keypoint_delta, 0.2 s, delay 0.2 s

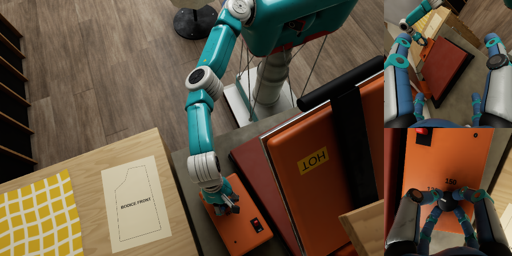R 4 852 110, 21 94 -28, -97 24 8, 27, tips 0 -19 122, 18 0 122, 0 22 123, -22 0 123. L 523 591 508, -82 52 -23, -20 12 97, 126, tips 0 73 123, 73 0 123, 0 -73 123, -73 0 123. Camera 1838, -10 92 39, 99 11 0

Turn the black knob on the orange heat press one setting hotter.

R501500500480505501519495498t500507496i489500495m500485493r516500493 L500500500
